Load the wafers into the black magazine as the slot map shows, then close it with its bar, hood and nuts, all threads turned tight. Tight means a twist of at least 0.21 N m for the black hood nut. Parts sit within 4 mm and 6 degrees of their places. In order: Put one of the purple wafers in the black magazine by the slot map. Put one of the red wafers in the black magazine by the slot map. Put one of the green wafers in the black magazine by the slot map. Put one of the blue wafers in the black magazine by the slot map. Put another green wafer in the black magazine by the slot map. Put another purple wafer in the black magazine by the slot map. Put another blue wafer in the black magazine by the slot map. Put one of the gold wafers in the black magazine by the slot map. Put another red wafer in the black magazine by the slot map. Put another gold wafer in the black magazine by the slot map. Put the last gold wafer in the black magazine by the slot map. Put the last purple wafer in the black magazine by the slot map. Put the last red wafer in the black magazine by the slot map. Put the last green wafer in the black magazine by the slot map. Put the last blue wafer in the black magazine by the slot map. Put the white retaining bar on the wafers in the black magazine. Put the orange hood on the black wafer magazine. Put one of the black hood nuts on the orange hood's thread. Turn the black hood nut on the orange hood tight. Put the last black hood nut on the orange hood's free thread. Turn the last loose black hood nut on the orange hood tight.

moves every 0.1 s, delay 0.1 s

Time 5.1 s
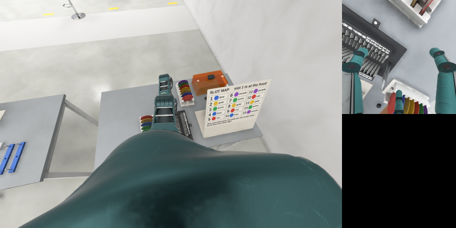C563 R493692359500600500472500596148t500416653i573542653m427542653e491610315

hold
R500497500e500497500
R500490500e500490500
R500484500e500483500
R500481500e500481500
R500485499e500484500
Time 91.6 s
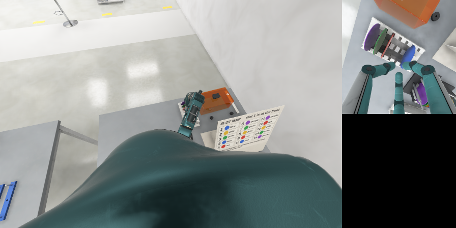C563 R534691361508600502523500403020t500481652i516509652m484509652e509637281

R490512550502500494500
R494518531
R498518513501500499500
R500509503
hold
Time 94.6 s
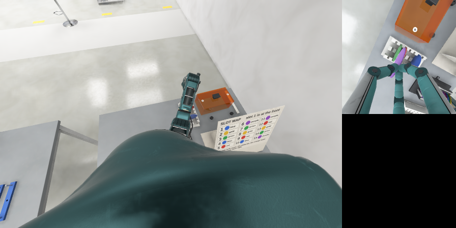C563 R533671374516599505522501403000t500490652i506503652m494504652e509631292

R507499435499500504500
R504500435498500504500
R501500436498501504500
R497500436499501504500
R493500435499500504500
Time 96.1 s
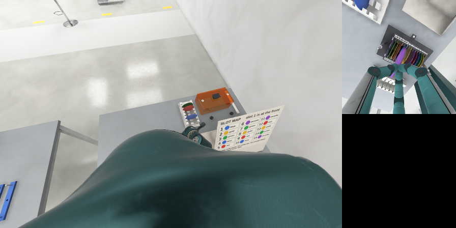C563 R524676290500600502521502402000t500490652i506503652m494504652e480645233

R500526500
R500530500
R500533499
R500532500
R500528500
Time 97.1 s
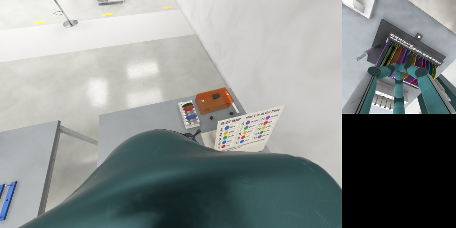C563 R524699290500600502521502402000t500490652i506503652m494504652e477643230

R500501500t500509495i490494493m511494493
Rt500503499i496498498m504498498
Rt500499500i501500500m499500500
Rt500499500i501501500m499501500
Rt500498500i502501500m498501500
Rt500498499i502501499m497502500
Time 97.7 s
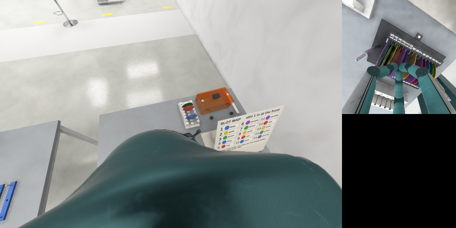C563 R524699290500600502521502402002t500488653i508504652m493504651e476643230

Rt500495500i505503500m493504501
Rt500492499i507504500m490506501
Rt500492500m489506502
Rt500492500m489506502
R500499501t500495501m491505503
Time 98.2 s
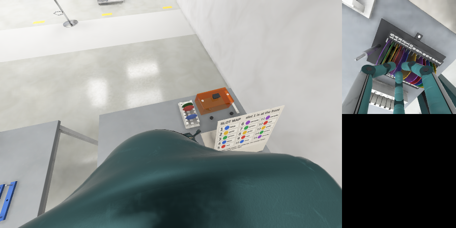C563 R524699290500600502521502402020t500479652i515508652m485509651e476643230

R500489505t500501501
R501479511t500503500
R504479528501500498500t500504500m503498500
R507485547501500497500m505497499
R507492558500500497500i501500500
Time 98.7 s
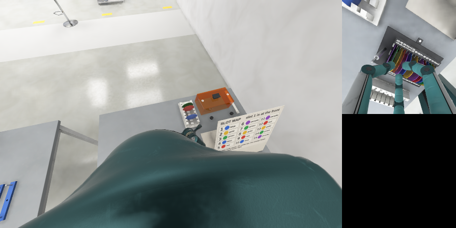C563 R526692302502600503521502402022t500481652i515509652m481511653e486646234

R507498561500500496500
R507500561501500496500
R507499561501499496500
R507499560501499496500
R507499560502500496500
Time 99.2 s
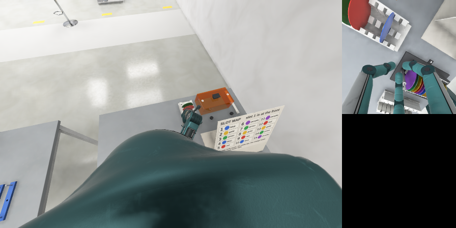C563 R529691334509600502522500402020t500482652i516509652m483510652e500646257

R507500560502500496500
R508501560501499496500
R508505557501499496500
R507509551501500497500
R505515535501500498500
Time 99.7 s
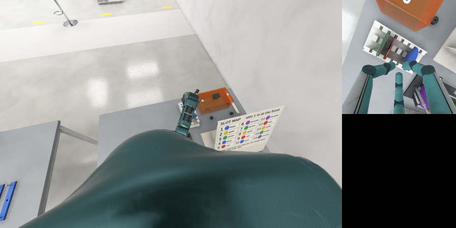C563 R533692362516599503523499403020t500482652i516509652m484510652e506639278

R503518518
R502513505
R501504500
hold
hold
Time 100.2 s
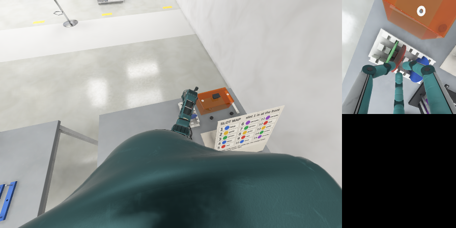C563 R534698370517599504523500403020t500482652i516509652m484510652e508634288

R501508499t500502500i498499500m502499500
R501514499t500505500i496498500m504497500
R501513499
R500508500t500505500i496498500m504497500
R500504500t500505500i496498500m505497500
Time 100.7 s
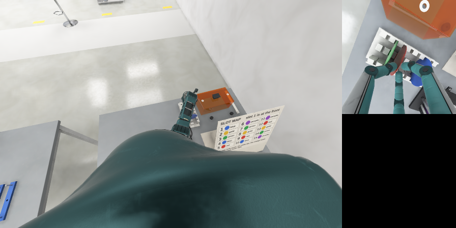C563 R534703369517599504523500403011t500487652i512507652m487507653e509633288

Ri496498500
Rt500505500i496498500m505497500
R500498500t500499500i496497500m501499500
R500485499t500499500i495497500
R500469500i495497499m500500499
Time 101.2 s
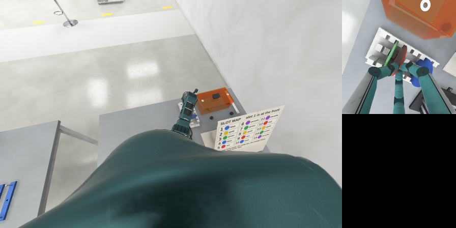C563 R534701369517599504523500403005t500488653i508505653m491505653e509634288

R500454500t500506497i497498497m506497497
R500447500t500511495i493496495m511493494
R500453499t500515492i488493491m516491490
R500467500t500514493i487492491
R500483500
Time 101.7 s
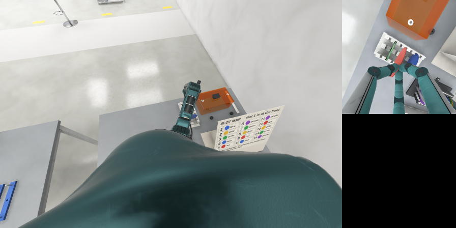C563 R534678369517598504523501403000t500490652i506504652m494504652e509634288

Ri488492492m513492492
Ri488492492m513492492
Ri488492492m513492492
R500499498i489492492m513491492
R498498486i489492492m513491491
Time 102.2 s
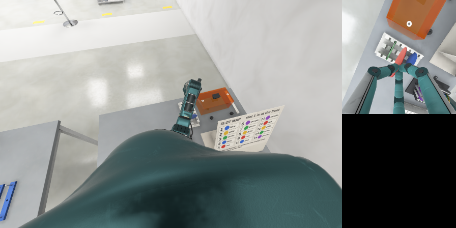C563 R534676369517599504523500403000t500490652i506504651m494504652e509633288

R497498470500500501500i489492492m513491491
R495497453500500502500i489491492m512491491
R494495442500500503500i489491492m512491491
R493495437499500504500i489491492m512491491
R493495435499500505500i489491492m512491491
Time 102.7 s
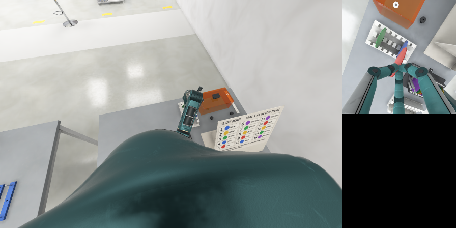C563 R532674348514599505523502403000t500490652i506504651m494504652e506641273

R494495436499500505500i489491493m512491492
R494496436498500504500i489491493m512490492
R493496436498500504500i490491493m512490492
R493496436499500505500i490491492m512490491
R493496436499500505500i490490492m512490491
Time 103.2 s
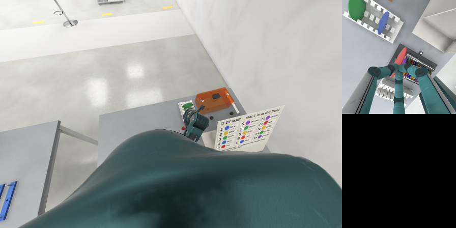C563 R528671309505600504523503403000t500490652i506504652m494504652e494647244

R494497439498500504500i490490492m512490491
R495501450498500503500i490490492m512490491
R496506463499500502500i490490492m512490491
R497512475i490490492m512490491
R498516485i490490492m511489491
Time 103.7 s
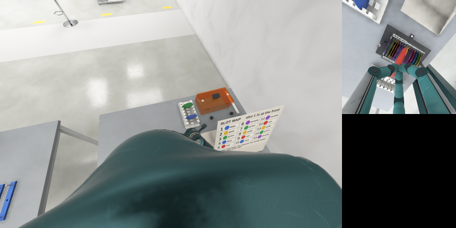C563 R525672287500600504522504403000t500490652i506503652m494504652e481645235

R500520493i490490492m511489491
R500523497i491490492m511489491
R501527499i491490493m511489492
R500530500i491490493m511489492
R500532500i491490493m511489492
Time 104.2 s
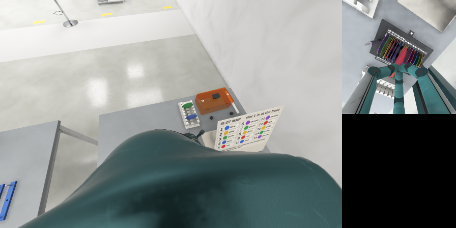C563 R525685284500600503522503403000t500490652i506504651m494504652e474643232

R500532500500500500500i491490493m511489492
R500529500i491489493m511489492
R500522500i491489493m511489492
R499512500i491489493m511489492
Ri491489493m511489492
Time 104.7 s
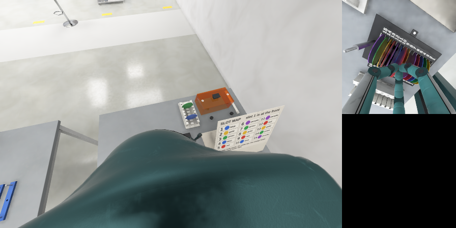C563 R525699284499600503522503403000t500491652i506504652m494504652e472643231

R500500500i491489493m511489492
Ri492489493m511489492
Rt500510495i493492495m508492494
Rt500503498i498497498m503497498
Rt500499500i501500500m499500500
Rt500499500i501501500m499501500
Rt500499500i502501500m498501500
Rt500498500i502501500m498501500
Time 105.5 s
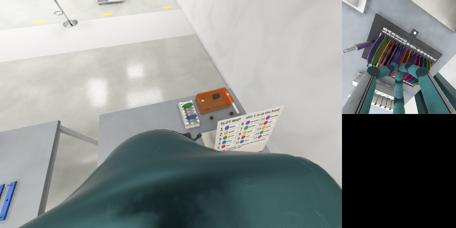C563 R525700284500600503522503403003t500488653i507504652m492504652e472643231

Rt500495499i506503500m494503500
Rt500492499i507504500m491505500
Rm493504500
Rt500494501
R500499501t500500501m496502502
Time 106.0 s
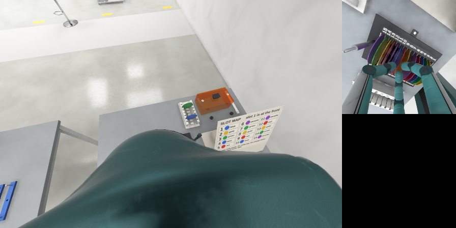C563 R525699284500600503522503403017t500481652i514508652m487508651e472643231

R500489504m496502502
R501479511t500502500m498501501
R503479528500500499500m501500500
R504485546500500497500
R505492557500500497500
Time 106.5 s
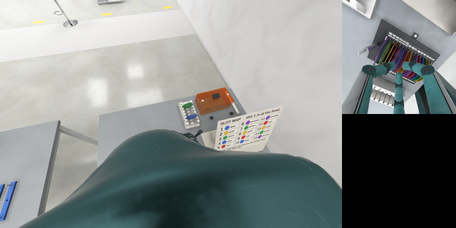C563 R526692292501600503523502403021t500481653i515509652m483510653e482645232

R505498560501500497500
R505500561501500497500
R504500560501500497500
R504499560501500496500
R505500560501500496500
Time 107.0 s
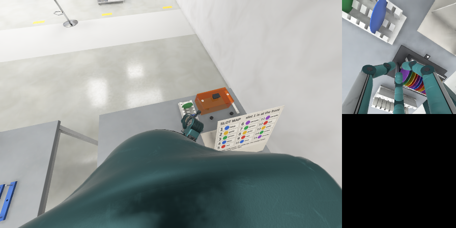C563 R528691324507600503523501403020t500482652i515509652m484509653e498646251

R506500560501500497500
R506500560501500497500
R505500560501500496500
R505500559501500496500
R505504557501500497500
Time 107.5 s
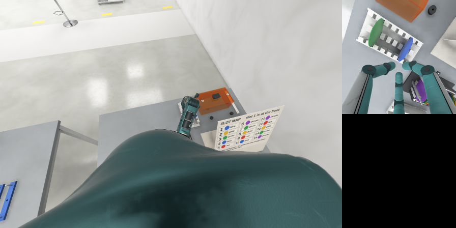C563 R530691357514599503523500403020t500482652i515509652m484509653e506639278

R505510551502499497500
R505515534
R503518518501500499500
R502513506
hold
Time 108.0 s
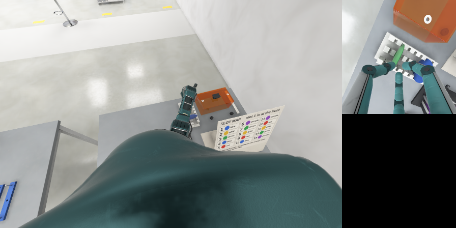C563 R532697376517598503523499403020t500482652i515509652m484509653e509629294

hold
R501500499
hold
hold
R500508500t500505500i497498501m504497500
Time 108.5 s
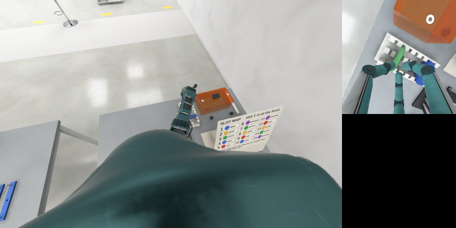C563 R532698376517598504523500403020t500482652i515509652m484509653e509630294

R500514500
R500513500t500505500i496498500m505497500
R500509500t500505500i495497500m505497500
Rt500505500i495497500m505497500
Rt500505500i495497500m505497500
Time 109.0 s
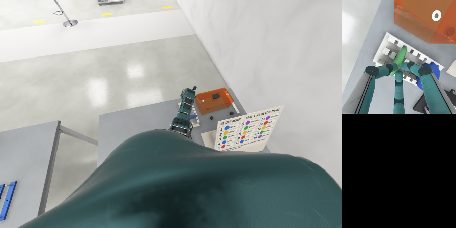C563 R532703376517598504523500403009t500487653i512507653m489506653e509628296

Rt500501500i495497500m505497500
R500498500t500502499i497498499m503499499
R500485500t500507496i493496495m507496495
R500469500t500512493i488493491m512493491
R500454500t500514493i486491490m514491490
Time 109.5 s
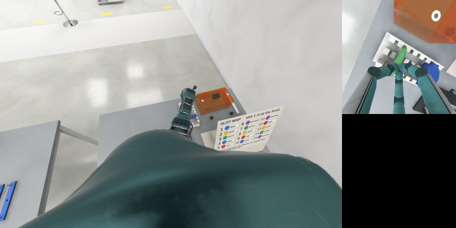C563 R532701376517598504523500403002t500489653i507504653m493504653e509629295

R500446500t500513493i487492491
R500453499
R500467499i488492492
R500483500i488492492m513492492
hold
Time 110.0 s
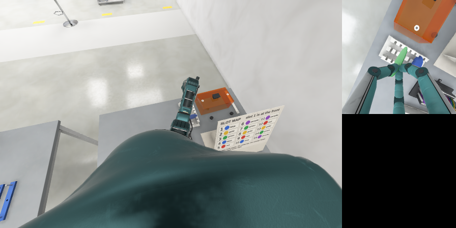C563 R532678376517598505523501403000t500490652i506504652m494504652e509630293

Ri488492492m512492491
Ri488492492m512491491
R499499498500501500500i488492492m512491491
R499498485i488492492m512491492
R498498470500500501500i488491492m512491492
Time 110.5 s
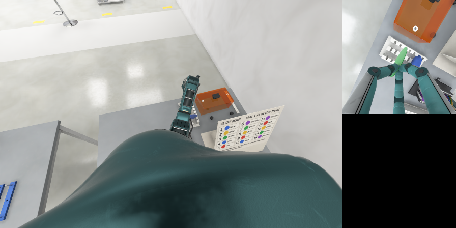C563 R532676375517598504522500403000t500490652i506504652m494504652e508631292

R497497453500499502500i489491492m512491492
R496496442499499503500i489491492m512491492
R496496436499500504500i489491492m512491492
R496496435499500504500i489491492m512491492
R496496435498500504500i489491492m511491491
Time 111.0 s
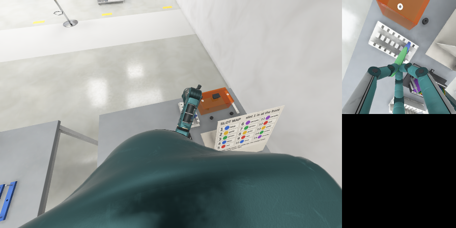C563 R531674351513599505523501403000t500490652i506504652m494504652e506641273

R495496436498499504500i489491492m511490491
R495496435498499504500i489491492m511490492
R496496435499500504500t500513493i489491492m511490492
R496496435499500504500i489491492m511490492
R496496435498499503500i489491492m511490492
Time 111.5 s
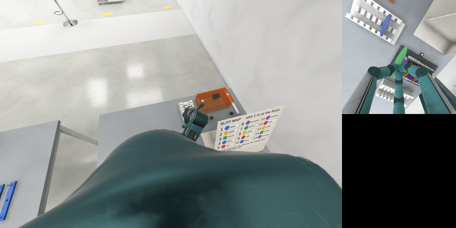C563 R528672316506600504524502403000t500491652i506504652m494504652e497647248

R496497438498499503500i490490492m511490492
R496499442498500504500i490490493m511490492
R497502453i490490493m511490492
R498506466i490490493m511490492
R499512477499499501500i490490492m510490492
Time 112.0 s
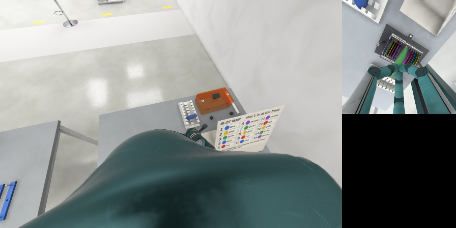C563 R526671283500600503524503403000t500491652i506504652m494504652e478645236

R499516485i490490492m510490492
R500520492i490490493m510490493
R500523497i490490493m510489493
R500527500i490490493m510489493
R500530500i490490493m510489492
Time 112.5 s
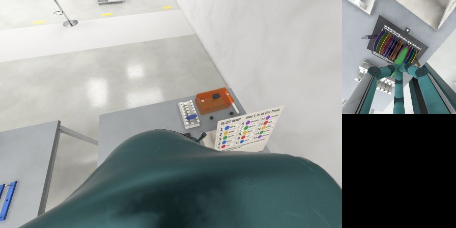C563 R525681277499600503525503403000t500491652i506504652m494504652e471643235

R500532500i490490493m510489492
R500533500i490490493m510489492
R500529500i491490493m510489492
R500522500i491490492m510489492
R500512500i491490492m510489492
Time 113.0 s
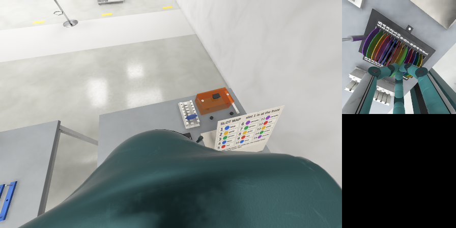C563 R525698277499600502525502403000t500491652i506504652m494504652e469642234

Rt500514492i491490493m510489492
Ri491490493m509489492
Ri491490493m509489492
Rt500510494i493492495m507492494
Rt500503498i498497498m503497498
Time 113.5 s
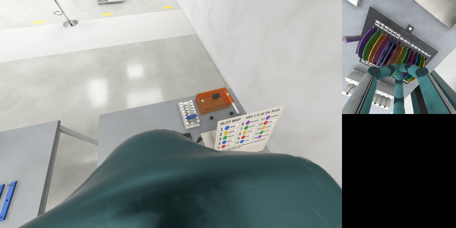C563 R525699278500600502525502403000t500491652i507504652m494504652e469642234

Rt500499500i501500500m499500500
Rt500499500i501501500
Rt500499500i502501500m498501500
Rt500498500i502501500m498501500
Rt500495500i505503500m494504500
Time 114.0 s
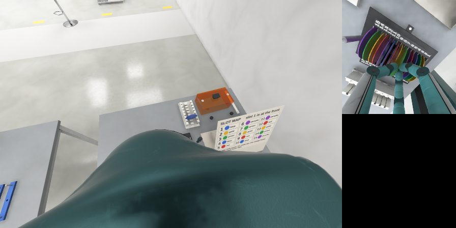C563 R525699278500600502525502403005t500488653i509505652m492505652e469642234

Rt500492499i507504500m492505500
Rt500494500
Rt500494501
R500498501t500498501i502501501
R501488504501495499500t500501500
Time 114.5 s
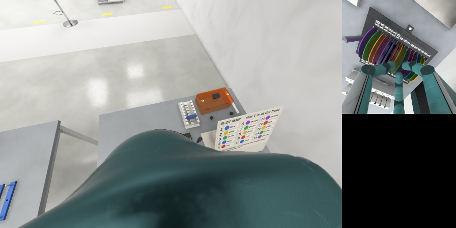C563 R525699278500600502525502403021t500480653i515509652m484509652e469642234

R502479508503489496500
R503481515507478491500
R504488520510467487500
R504493522510462485500
R504497522508461484500
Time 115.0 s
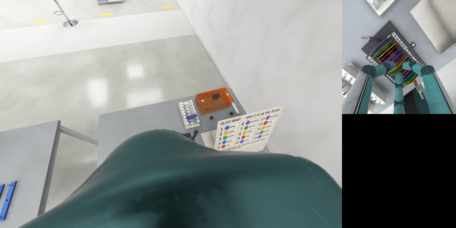C563 R527691285512598516560506420021t500481652i516509653m484509652e472643234

R504499522507460482500
R504500522507461480500
R504500523505462478500
R505500523503462477500
R505500523501463476500
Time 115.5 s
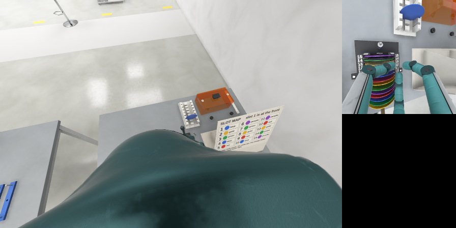C563 R530691299527586542596476487021t500481652i516509653m484509652e479645233

R505501524499463476500
R505500525496464476500
R505500525493465476500
R505500525491465476500
R506499525489465476500
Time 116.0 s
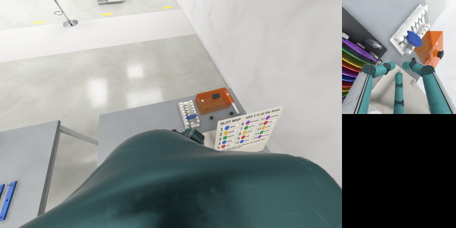C563 R533691313530578555564440548021t500481652i516509653m484509652e489646236

R506499525487464476500
R505500526487465477500
R505500526486465478500
R506499525484465479500
R506499525481465482500
